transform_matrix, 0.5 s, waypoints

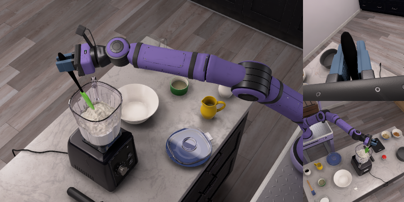R 1005 454 609, 73 66 -17, 66 -75 -7, 14. Camera 209 1045 1574, 38 -51 -77, -81 -59 -1
matrix: 0.171 0.662 0.730 1.005 0.066 -0.747 0.662 0.454 0.983 -0.065 -0.171 0.609; gripper: 0.014

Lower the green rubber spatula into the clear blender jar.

matrix: 0.174 0.662 0.729 1.007 0.069 -0.747 0.661 0.460 0.982 -0.065 -0.176 0.512; gripper: 0.000
